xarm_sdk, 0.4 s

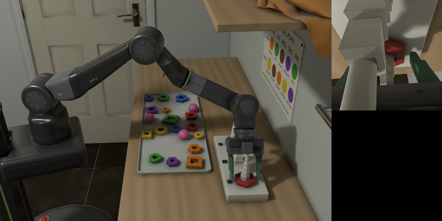R 646 -449 857, -13 -42 -90, 96 -29 0, 75. Base. Camera 154 -1232 1619, 25 83 -50, 95 -30 -3
arm.set_servo_cartesian([645.8, -449.2, 857.0, -179.8, 26.0, 73.2])
arm.set_gripper_position(579)
base.move(0.0, 0.0, 0.0)

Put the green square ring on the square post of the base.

arm.set_servo_cartesian([639.4, -417.0, 935.2, -179.9, 25.9, 72.2])
